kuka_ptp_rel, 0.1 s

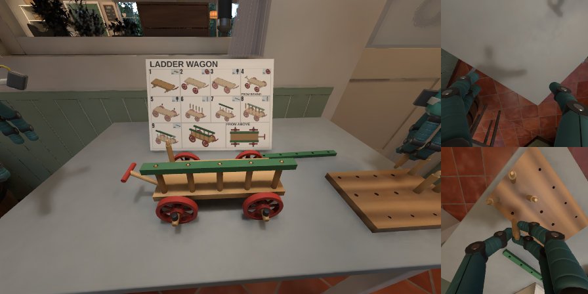R joints 86 82 -105 86 -76 57 58, 455 -470 840, 1 -1 -100, -74 67 -1, 0, tips 0 -9 145, 12 12 147, -12 3 144. L joints 73 83 -76 102 -88 72 -112, 439 379 882, 1 0 -100, -85 -53 0, 118, tips 0 69 145, 12 -67 147, -12 -67 147. Torso joints 480. Base. Head -3 36. Camera 196 -5 1051, 81 -4 -58, -5 -100 0

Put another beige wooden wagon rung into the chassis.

R: PTP_REL {A1 1.22, A2 -0.61, A3 0.45, A4 2.71, A5 -1.42, A6 0.96, A7 1.75}
L: PTP_REL {A1 0.03, A2 0.04, A3 0.01, A4 0.07, A5 -0.01, A6 0.01, A7 0.05}
L: GRIP(118.4)
